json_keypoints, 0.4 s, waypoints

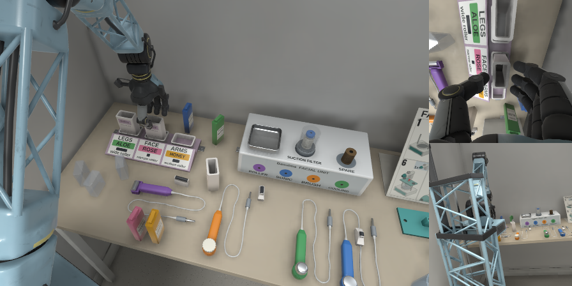R 676 309 131, 4 2 -100, 96 28 4, 46, tips 0 -36 176, 30 34 178, 0 34 178, -30 34 178. Camera 163 -264 831, 56 34 -75, 52 -86 -1
{"arm": {"points": [670.8, 306.4, 251.0, 643.8, 299.6, 129.6, 707.6, 318.3, 132.6], "thumb": [0.0, -35.9, 175.7], "index": [30.3, 34.3, 178.2], "middle": [0.0, 33.9, 178.0], "ring": [-30.3, 34.2, 178.1]}}

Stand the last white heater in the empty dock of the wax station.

{"arm": {"points": [654.7, 224.7, 290.8, 621.3, 226.4, 169.5, 696.9, 223.2, 172.3], "thumb": [0.0, -39.9, 175.6], "index": [30.3, 38.4, 178.2], "middle": [0.0, 38.2, 177.9], "ring": [-30.3, 38.9, 178.1]}}
